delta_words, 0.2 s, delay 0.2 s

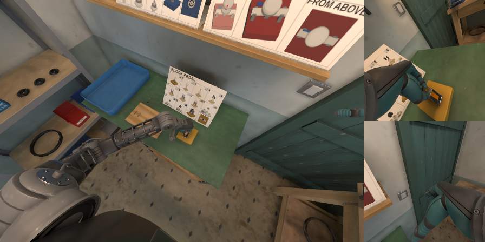R 415 233 134, 0 82 57, 100 0 -1, 96, tips 15 -12 123, 21 106 124, 4 106 125, -13 107 122. L 29 707 275, 1 100 1, -94 1 -35, 2, tips 15 -34 123, 16 -57 124, 7 -44 70, -10 -41 62. Base. Head 31 64. Camera 845, 0 90 44, 100 0 0

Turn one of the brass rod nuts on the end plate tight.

R right 0 L right 1 cw 41 tipleft 1 close 2t502490498i501507498m500500496r500500496
